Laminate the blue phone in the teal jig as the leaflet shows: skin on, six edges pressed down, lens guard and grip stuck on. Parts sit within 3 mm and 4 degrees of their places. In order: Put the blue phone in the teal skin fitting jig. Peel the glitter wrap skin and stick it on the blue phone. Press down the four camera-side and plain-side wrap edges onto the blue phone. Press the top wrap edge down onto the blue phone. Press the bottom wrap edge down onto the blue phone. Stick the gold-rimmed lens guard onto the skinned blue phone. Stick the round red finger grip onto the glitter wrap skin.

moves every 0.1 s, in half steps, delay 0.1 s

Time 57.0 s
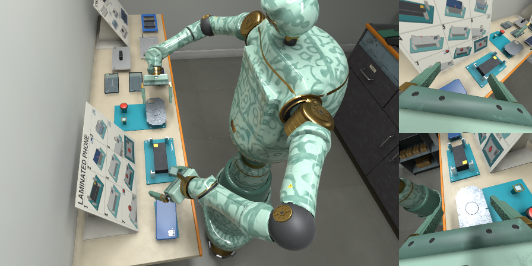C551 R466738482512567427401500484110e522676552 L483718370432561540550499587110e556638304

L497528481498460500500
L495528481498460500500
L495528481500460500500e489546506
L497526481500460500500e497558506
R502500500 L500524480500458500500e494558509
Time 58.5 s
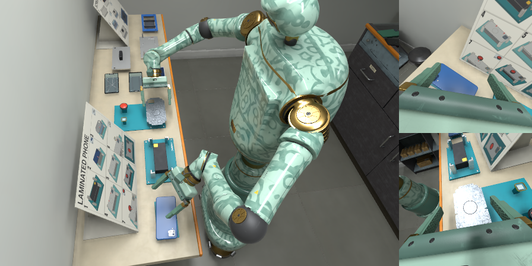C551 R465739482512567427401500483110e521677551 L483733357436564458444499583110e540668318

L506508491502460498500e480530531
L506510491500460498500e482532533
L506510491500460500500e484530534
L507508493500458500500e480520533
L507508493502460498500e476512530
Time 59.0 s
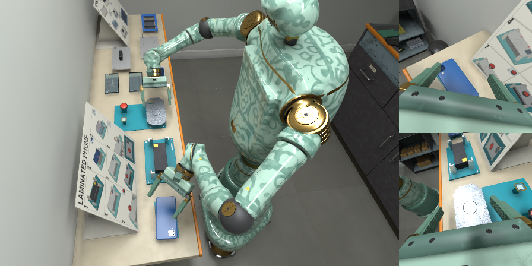C551 R465739482512567427401500483110e521677551 L484735355456565438418499557110e535675327

L507510493502460498500
L507508493500460498500
L507508493500460498500
L507508495502460500500e471488527
L509510495502460500500e459468527
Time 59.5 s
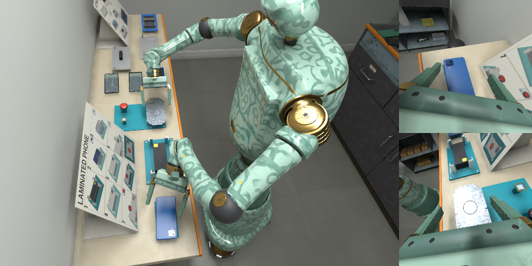C551 R465739482512567427401500483110e521677551 L486738353482566427403499523110e529677334

L507508495502460498500e458462529
L507508495502460498500
L507506497502468498500
L506504499500478498500
L504500499500488500500
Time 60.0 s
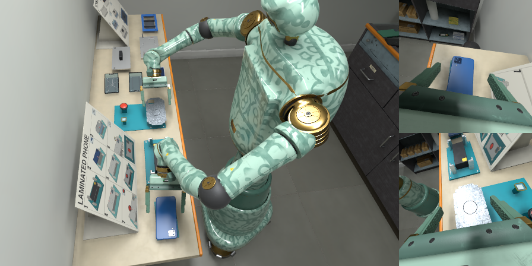C551 R465739482512567427401500483110e521677551 L488740352506567426400500492110e522672341

L502500500
hold
L500500500
L500500500500500500484
L502508500
L502520500
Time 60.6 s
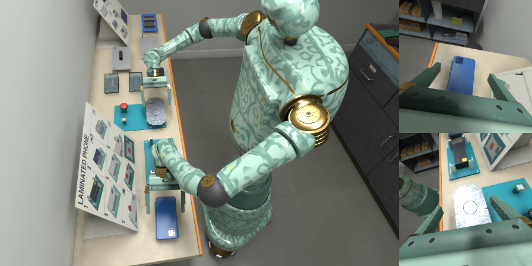C551 R465739482512567427401500483110e521677551 L488740352507567426400500490094e522672341

L502536500
L502548500
L502550500
L504544503
L502532502502500500500
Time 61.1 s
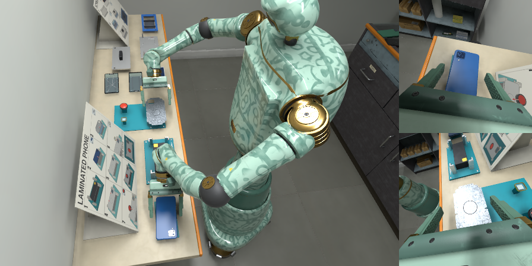C551 R465739482512567427401500483110e521677551 L488751353508566426401500490094e524680345

L500520500
L500510500
L502506500
hold
hold
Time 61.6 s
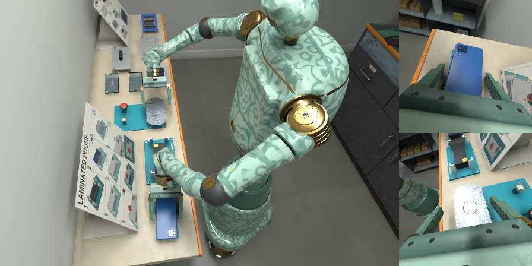C551 R465739482512567427401500483110e521677551 L488756353508567426401500490094e525682347

L500498500500500500475
hold
hold
hold
hold
L502492500
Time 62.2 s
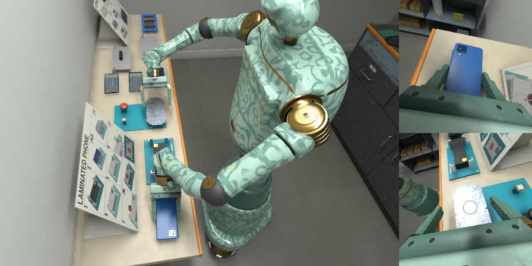C551 R465739482512567427401500483110e521677551 L488755353508567426401501490076e525682347

L502484500500500500490
L500462500
L500444500
L500442498
L500456498
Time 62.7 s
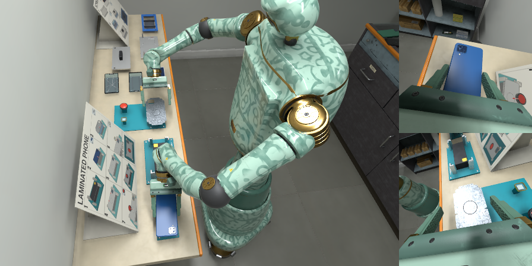C551 R465739482512567427401500483110e521677551 L488746353508567427400500490076e524676342

L500476498
hold
hold
L499498506500506502500
L496496510500514502500
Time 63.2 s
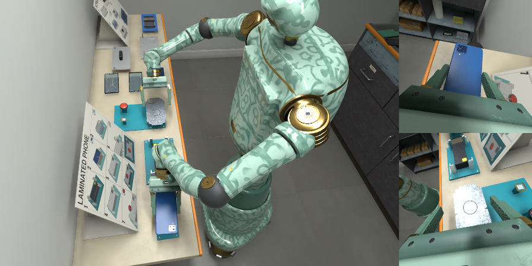C551 R465739482512567427401500483110e521677551 L488743353507567426400500491076e523674342

L496496513498526500500
L491496517498534500500
L490496521500538500500
L490496523500540500500
L490496523500540500500
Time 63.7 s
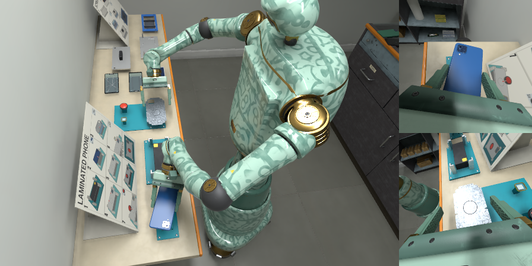C551 R465739482512567427401500483110e521677551 L486742358484567427402500522076e525676339

L490496523500540500500
L490494523500540500500
L492496523500540500500
L492496525500540500500
L492494525500540500500
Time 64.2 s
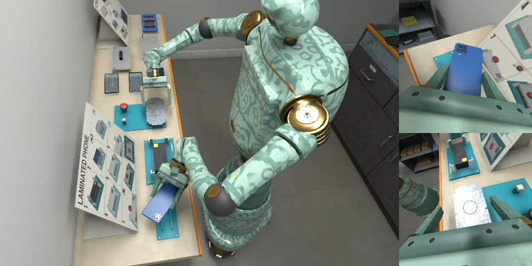C551 R465739482512567427401500483110e521677551 L483741364459567438417500556076e528675336

L492494525500540500500
L492496525500538502500
L492496525500538502500
L493496527500540500500
L495496528500540500500
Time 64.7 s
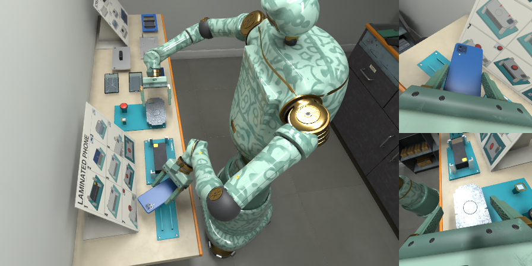C551 R465739482512567427401500483110e521677551 L480741371439567457443500582076e529671331

L494494525500540500500
L493494527500540500500
L495494528500540500500
L497496528500540500500
L497496528500540500500
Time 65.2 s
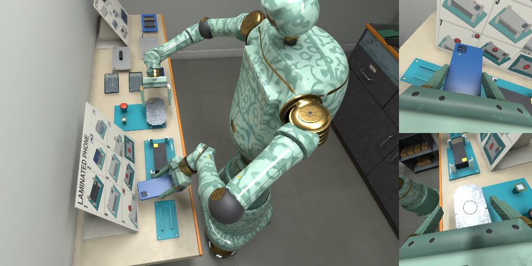C551 R465739482512567427401500483110e521677551 L479740378428567483477500597076e529665327

L495498526500538500500
L497500526500538500500e511488484
L497500526500540500500e516492480
L499500528500540500500e518496479
L499500526500540500500e513492484
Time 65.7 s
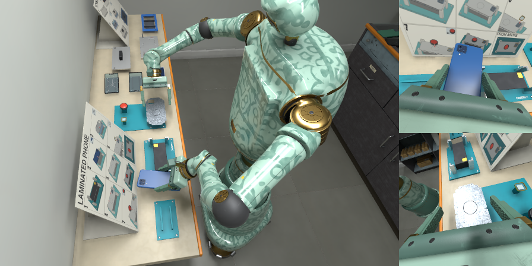C551 R465739482512567427401500483110e521677551 L478740386427567510513500599076e532661323

L499502526500540500500e513492486
L497500526500538500500e510492488
L499500526500538500500
L500502524500540500500
L500502524500540500500
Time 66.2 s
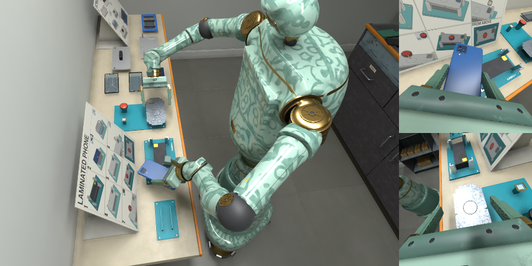C551 R465739482512567427401500483110e521677551 L477741393435567536548500588076e533658321

L502502525500538498500
L502500525500538498500
L502500525500540500500
L502500525500540500500
L504502523500538500500
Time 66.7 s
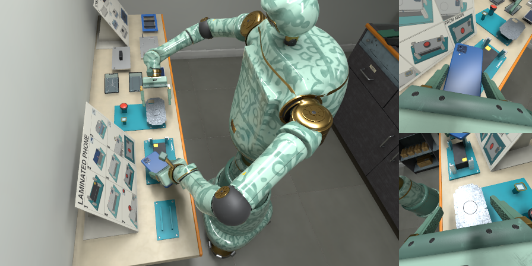C551 R465739482512567427401500483110e521677551 L478742400453567557577500564076e529654323

L504500523500538500500
L504500523500538500500
L504500523500540500500
L504502523500540500500
L504502521500536500500
